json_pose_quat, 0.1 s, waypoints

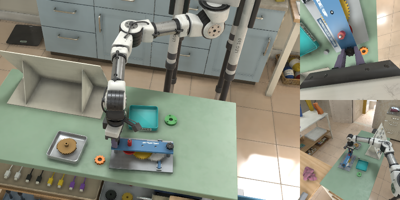R 792 -263 939, 0 -1 -100, 100 0 0, 26. Base. Camera 1568 -23 2008, -69 -11 -72, -22 97 6
{"arm": {"position": [0.792, -0.263, 0.939], "rotation": [0.001, 0.708, 0.706, -0.003], "gripper": 0.026}, "base": [0.000, 0.000, 0.000]}

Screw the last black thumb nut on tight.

{"arm": {"position": [0.792, -0.263, 0.940], "rotation": [0.001, 0.744, 0.668, -0.004], "gripper": 0.000}}
